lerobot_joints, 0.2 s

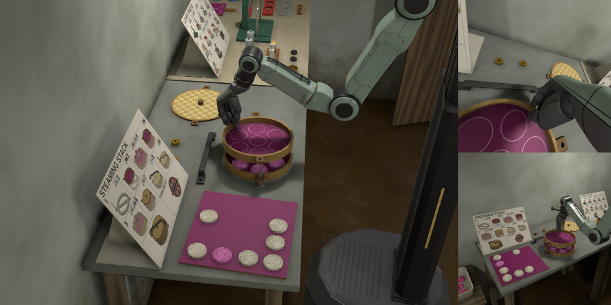R joints -6 17 103 -8 -102 28, 601 51 113, -27 16 -95, 87 -39 -31, 2, tips 21 54 147, 27 75 149, 5 74 149, -15 68 143. Torso joints 698. Base. Camera 176 1644 1214, 22 -77 -60, -96 -27 0
{"j1.pos": -5.6, "j2.pos": 16.8, "j3.pos": 102.6, "j4.pos": -8.2, "j5.pos": -102.0, "j6.pos": 27.7, "grip.pos": 1, "thumb_x.pos": 20.6, "thumb_y.pos": 53.8, "thumb_z.pos": 146.6, "index_x.pos": 27.3, "index_y.pos": 75.2, "index_z.pos": 148.7, "middle_x.pos": 5.1, "middle_y.pos": 74.1, "middle_z.pos": 149.0, "ring_x.pos": -15.3, "ring_y.pos": 68.0, "ring_z.pos": 143.3, "t1.pos": 698.4, "forward.pos": 0.0, "left.pos": 0.0, "turn_left.pos": 0.0}

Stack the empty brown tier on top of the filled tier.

{"j1.pos": -5.3, "j2.pos": 16.2, "j3.pos": 102.5, "j4.pos": -7.8, "j5.pos": -100.8, "j6.pos": 27.1, "grip.pos": 0, "thumb_x.pos": 21.8, "thumb_y.pos": 80.9, "thumb_z.pos": 132.6, "index_x.pos": 26.3, "index_y.pos": 59.2, "index_z.pos": 143.5, "middle_x.pos": 5.7, "middle_y.pos": 63.3, "middle_z.pos": 144.2, "ring_x.pos": -15.3, "ring_y.pos": 67.6, "ring_z.pos": 143.4, "t1.pos": 698.5, "forward.pos": 0.0, "left.pos": 0.0, "turn_left.pos": 0.0}
